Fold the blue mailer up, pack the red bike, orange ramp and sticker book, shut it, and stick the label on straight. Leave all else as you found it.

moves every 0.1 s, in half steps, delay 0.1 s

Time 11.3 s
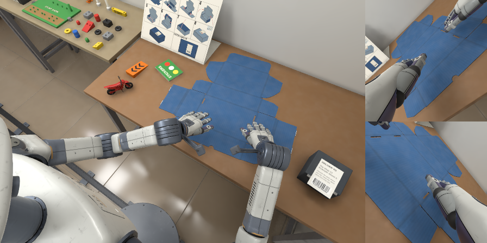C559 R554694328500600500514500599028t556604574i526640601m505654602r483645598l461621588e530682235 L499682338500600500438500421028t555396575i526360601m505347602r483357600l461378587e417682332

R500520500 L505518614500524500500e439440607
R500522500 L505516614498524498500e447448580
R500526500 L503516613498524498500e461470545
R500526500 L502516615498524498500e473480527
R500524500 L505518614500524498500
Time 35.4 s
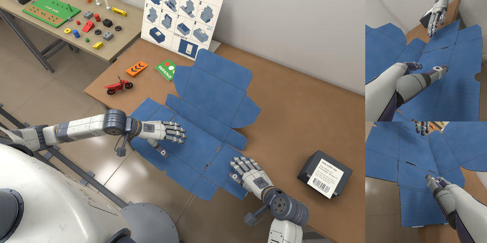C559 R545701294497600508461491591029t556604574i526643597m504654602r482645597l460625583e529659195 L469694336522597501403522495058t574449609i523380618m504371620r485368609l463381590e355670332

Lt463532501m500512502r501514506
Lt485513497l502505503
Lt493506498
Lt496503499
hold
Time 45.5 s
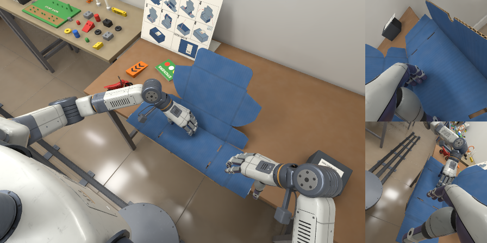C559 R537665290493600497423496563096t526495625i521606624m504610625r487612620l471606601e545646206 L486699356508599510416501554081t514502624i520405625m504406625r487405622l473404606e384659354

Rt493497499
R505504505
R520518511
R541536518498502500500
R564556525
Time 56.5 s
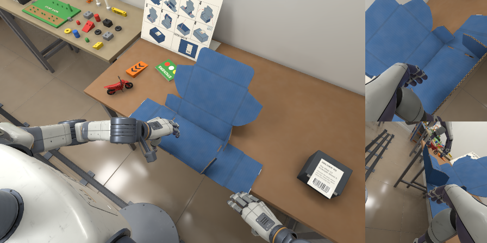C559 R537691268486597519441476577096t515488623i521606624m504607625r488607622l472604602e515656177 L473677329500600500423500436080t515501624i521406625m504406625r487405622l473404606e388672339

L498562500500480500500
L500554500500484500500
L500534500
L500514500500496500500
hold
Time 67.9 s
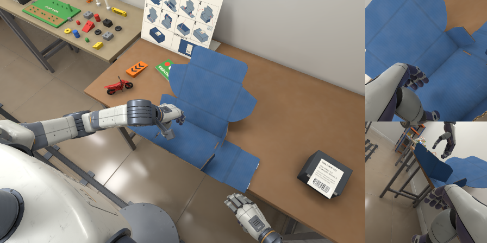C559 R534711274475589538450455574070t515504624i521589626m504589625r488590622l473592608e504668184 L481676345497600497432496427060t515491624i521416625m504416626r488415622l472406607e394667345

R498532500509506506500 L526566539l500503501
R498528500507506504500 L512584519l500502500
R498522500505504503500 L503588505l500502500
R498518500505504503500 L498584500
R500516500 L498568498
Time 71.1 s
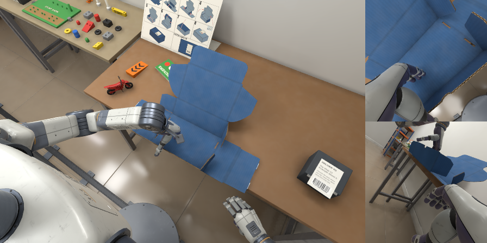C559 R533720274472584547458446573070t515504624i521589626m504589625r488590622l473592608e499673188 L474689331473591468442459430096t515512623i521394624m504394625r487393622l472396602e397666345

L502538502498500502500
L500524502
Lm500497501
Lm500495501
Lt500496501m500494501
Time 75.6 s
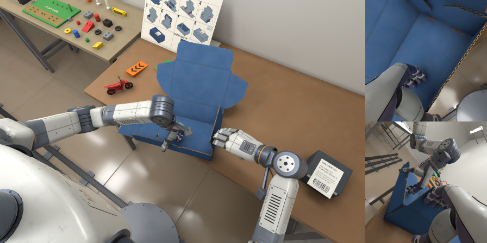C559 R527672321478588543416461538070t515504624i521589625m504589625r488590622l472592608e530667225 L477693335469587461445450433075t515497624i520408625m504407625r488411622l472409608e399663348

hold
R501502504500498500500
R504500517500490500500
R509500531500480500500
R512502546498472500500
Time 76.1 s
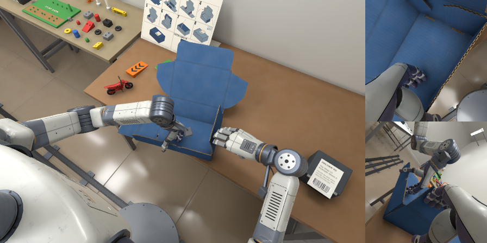C559 R527672323477587542415460534070t515504624i521589625m504589625r488590622l472592608e531667227 L477693335469587461445450433075t515497624i520407625m504406625r488411622l472409608e399663348

R513504552498468500500
R504504556500470498500
R490506555503478497500
R470510549503492495500
R460514542503504495500i500503500
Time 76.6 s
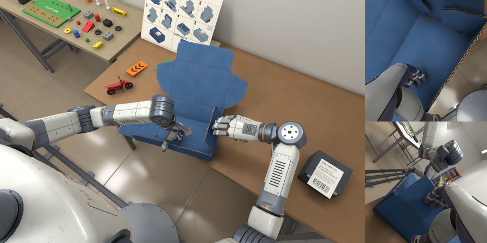C559 R527673335469588537409461514070t515504624i521589625m504589625r488590622l472592608e535662246 L477693335469587461445450433075t515497624i520408625m504407625r488411622l472409608e399663348

R457522535505508495500
R460528530505506495500
R475530519505504495500
R491528512
R501518506502502498500
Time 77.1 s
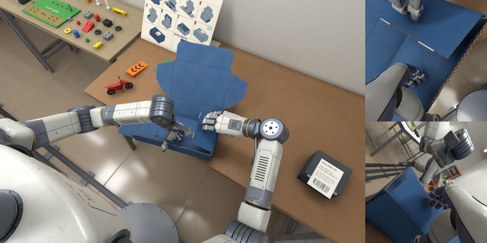C559 R520677341473587541408464516071t515504624i521591625m504589625r488590622l472592608e531665249 L477693335469587461445450433075t515497624i520408625m504407625r488411622l472409608e399663348

R501512504
Ri500498501
Ri500497501
R502506502i500496501
Ri500496500
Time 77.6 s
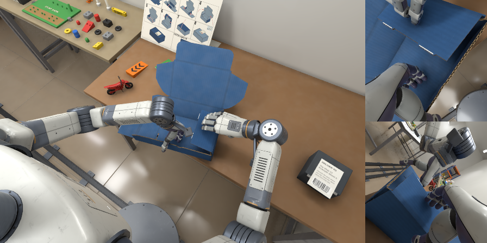C559 R520678342473587542408464516072t515504624i521593626m504589625r488590622l472592608e530665249 L477693335469587461445450433075t515497624i520407625m504407625r488411622l472409608e399663348

Ri500495500
R504508501i500494500
R510510500
R517512498i500493500
R521510497
R522510495i501490501
R522508495
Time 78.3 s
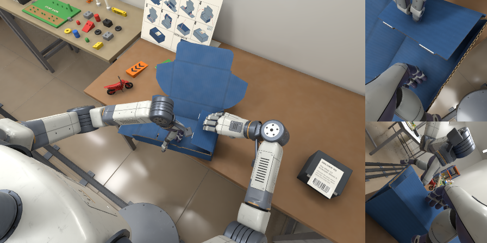C559 R521679341473587542408463516072t515504624i520593625m504589625r488590622l472592608e530665248 L477693335469587461445450433075t515497624i520407625m504407625r488411622l472409608e399663348

R517508496i501490501
hold
Ri501491500
hold
hold
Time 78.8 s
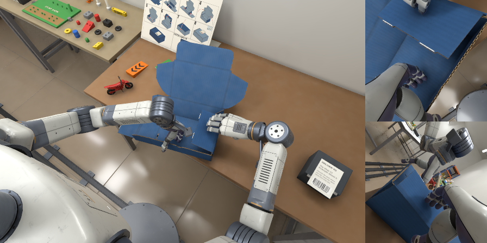C559 R524679340473586542408463516071t515504624i520590625m504589625r488590622l472592608e531664248 L477693335469587461445450433075t515497624i521407625m504407625r488411622l472409608e399663348

L493496494e503488513
Ri502492501 L493470494e508470528
L496438499t500506500i500496500m500496500r500490500l500492497e514448546
R504508499 L499414506500502500500t500508500i500495500l500493498e514432556
L494414519510504490500l500494498e496424563
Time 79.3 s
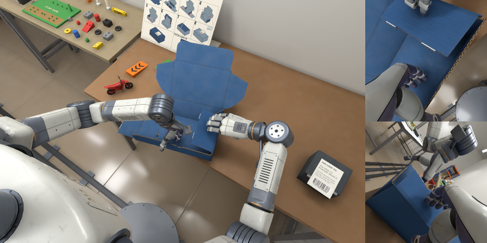C559 R524679341473586542408463516070t515504624i521589625m504589625r488590622l472592608e531664248 L476688334467585460446448434077t515498624i521407626m504405626r488410622l472408608e400658353

L494446519510504490500l500498499e486448542
L495478513
hold
hold
R502502500500500500500
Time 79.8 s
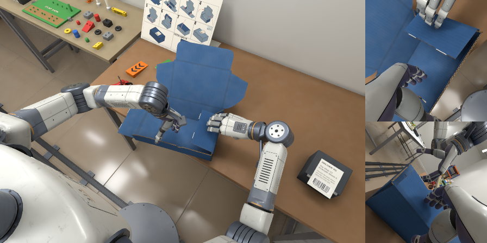C559 R524679341473586542408463516070t515504624i521589626m504589625r488590622l472592608e531664248 L474676337470589465442454433087t515505624i521402625m504403626r488402622l473403606e399648361

Ri501493500
hold
hold
Ri500497500
L500496502502500498500
Ri500498500 L498486510508502494500e490476516
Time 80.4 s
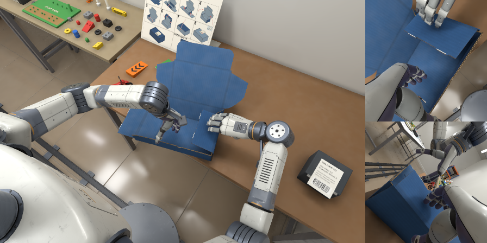C559 R524679341472586543409463516069t515504624i522586626m504589625r488590622l472592608e531664248 L475676337470589465442454433087t515505624i521402625m504403626r488402622l473403606e399648361

Ri500499500 L494470519513504489500e478454532
L486454534520506482500e461434545
Ri499500500 L482444543526508475500e448440539
L479440548529510474500e438452531
L476440552527512473500
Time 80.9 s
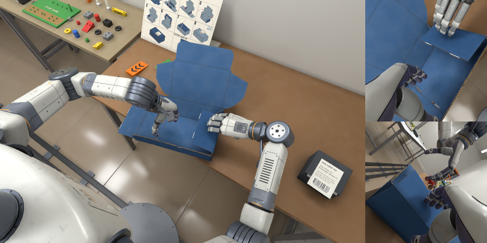C559 R524679341472586543409463516069t515504624i521587625m504589625r488590622l472592608e531664248 L472667344482596480434473430087t515505624i521402625m504403626r488402622l473403606e392638368

Ri500500501 L467436562527516473500
Ri500501500 L458434568522520476500
L448434576517524481500e389470499
L443436579512528484500
L442440583509530488500
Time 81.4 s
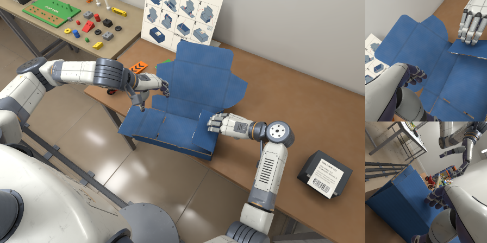C559 R524679341472586543409463516070t515504624i521588625m504589625r488590622l472592608e531664248 L464651361500600500421500439087t515505624i521402625m504403626r488402622l473403606e371629371

R500502500 L449444589507528489500
Ri501500500 L472458598504520491500
L496474608503512495500
L515488614503506497500
L525498614
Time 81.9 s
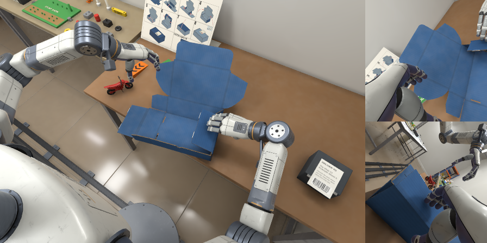C559 R524679341473586543409463516070t515504624i521589625m504589625r488590622l472592608e531664248 L457641384507600504411508454087t515505624i521402625m504403626r488402622l473403606e353622368

Ri501500500 L530502613500500500500
L530506611
L530516601
L527536582
L519560541
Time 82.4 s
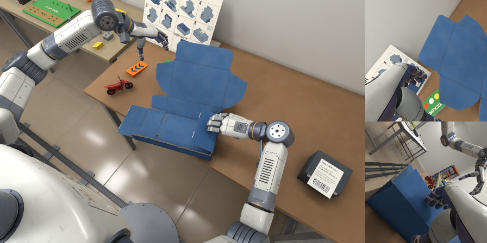C559 R524679341473586543409463516070t515504624i521590625m504589625r488590622l472592608e531664248 L464642410508600504411508455087t515505624i521402625m504402626r488402622l473403606e364622372

Ri501499501 L511578507e500526492
L504580480
L499564469
L493536459
L488508454
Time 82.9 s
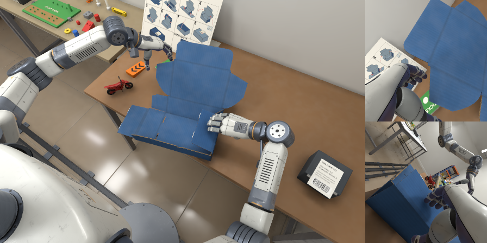C559 R524679341472586543409463516070t515504624i521589626m504589625r488590622l472592608e531664248 L465658410508600504411509455087t515505624i521402625m504402626r488402622l473403606e365628370

L485492449
Ri501499500 L483490449
L483490449
L485490449
Ri500499499 L485494449
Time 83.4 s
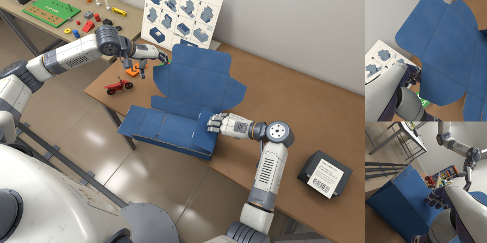C559 R524679341472586543409463516070t515504624i521590626m504589625r488590622l472592608e531664248 L461657398508600505411509455087t515505624i521402625m504402626r488402622l473403606e358629368

L485496449
L485498447
L485498447
Ri501498501 L485500449
L487500450
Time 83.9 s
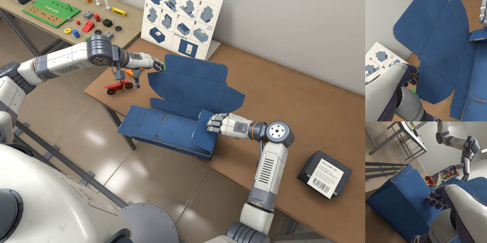C559 R524679341472586542409463516071t515504624i521590625m504589625r488590622l472592608e531664248 L458656385508600505411509455087t515505624i521402625m504402626r488402622l473403606e352628366

L487502450
L487502456
Ri501499500 L494502474
L498500491e498494502
Li499500500e497492503
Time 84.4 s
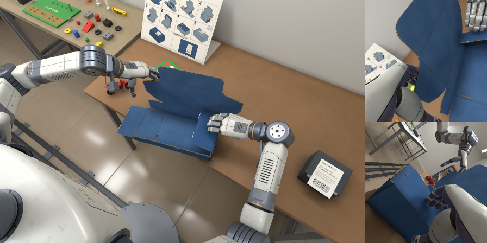C559 R524679340473586542409463516070t515504624i521589625m504589625r488590622l472592608e531664248 L455656376508600504411509455087t515505624i521402625m504402626r488402622l473403606e348629364

hold
hold
R488494506
R479490512 Li501500500
R472492514
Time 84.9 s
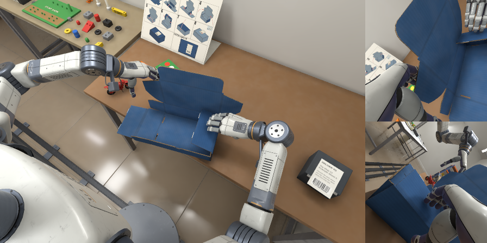C559 R523678341473586542409463516069t515504624i521588625m504589625r488590622l472592608e531665248 L455656376508600504411509455087t515505624i520402625m504402626r488402622l473403606e348627365

R474500515i500501500
R483504511
Ri500502500
hold
Ri500502500
hold
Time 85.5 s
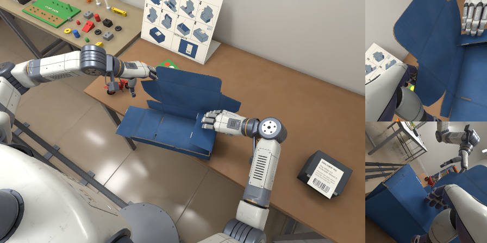C559 R519678343473586542408463516070t515504624i521589625m504589625r488590622l472592608e530665250 L455656376508600504411509455087t515505624i521402625m504402626r488402622l473403606e348627365

R498506502498502498500t500506500i500495500m500495500r500496500l500495501
R493516503499502496500
R487524501498502491500t500506500m500495500r500496500l500494500
R485528503496502489500t500505500i500494500m500495500r500496500l500495500
R485530503496502491500t500505500i500494500m500495500r500496500l500496500
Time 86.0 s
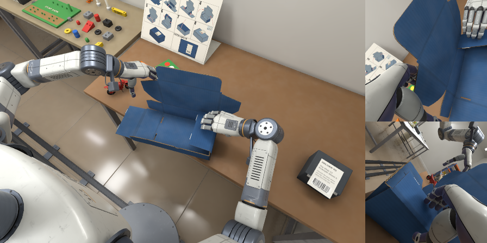C559 R518680344476588542407466517060t515510624i521586625m504584625r488586622l472585609e529666249 L455656376508600504411509455087t515505624i521402625m504402626r488402622l473403606e348627365

R487530503495502493500i500494500m500495500r500495500l500495500
R489532504t500504500i500495500m500495500r500495500l500495500
R491530502495500495500t500504500i501500500m500495500r500495500l500495500
R496530501495500495500t500504500i500501500m500495500r500495500l500495500
R498528500495502495500t500499500m500498500r500495500l500495500
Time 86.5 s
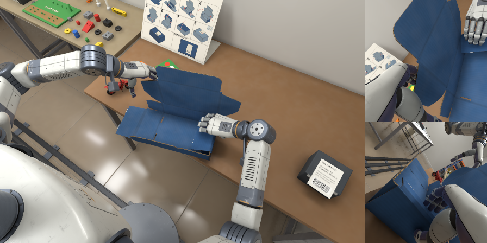C559 R516687344481590539406471519050t515514624i521581625m504577625r488579622l472578609e528667249 L455656376508600504411509455087t515505624i521402625m504402626r488402622l473403606e348627365

R500528498495502495500t501507500i500494500r500495500l500498500
R502528498495502495500i500495500m500498499 Li500501500
R507528497
R507528497495502495500
R509528496t501504499i500496500m501497500
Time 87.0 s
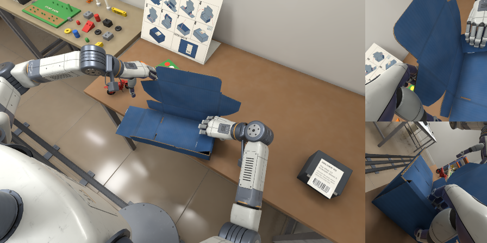C559 R516691344484591538406474521046t515518624i520580625m503577625r488573622l472575609e527668248 L455656376508600504411509455087t515505624i521403625m504402626r488402622l473403606e348627365

R509530496493502494500t501502499
R513532495493502494500r500499499
R513532495491502494500t501502500i501495500m501496500
R518532494491502494500 Li500499500
R518532494492502492500r500499500
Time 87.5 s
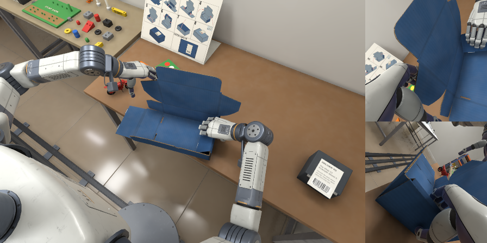C559 R517692343486592536406477523046t515520624i520582625m503580625r488575621l472575609e527667248 L454656375508600504411509455087t515505624i521403625m504402626r488402622l473403606e348627365

R518532494492502492500r500499500
R518532494492502492500r500499500
R518532494492502492500r500499500
Rr500499500 Li500501500
hold
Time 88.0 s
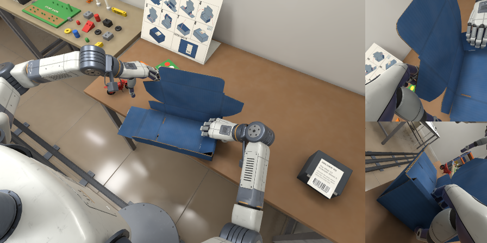C559 R519694343488593534405479524047t515520624i520583625m504581625r487576621l472575609e528667248 L455656375508600504411509455088t515505624i521402625m504402626r488402622l473403606e348628365

hold
R502502502500500500500
hold
hold
Rt499504499i500496500m500497499r500499500
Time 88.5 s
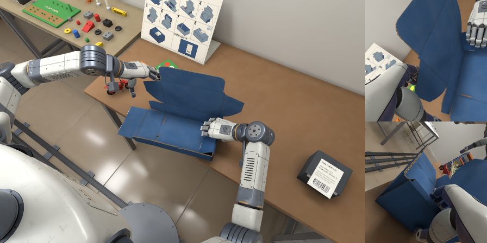C559 R519693343487593534405478524047t516518624i521581625m504578625r487576621l472575609e528667248 L455656376508600504411509455087t515505624i521402625m504402626r488402622l473403606e348628365

hold
R506508499497500497500t500505499m500497500
R515518497494500492500t500507499i500496500r500499500 L502502500
R520524494492502488500t500507499i500495500
R516524493i500494500m500496500
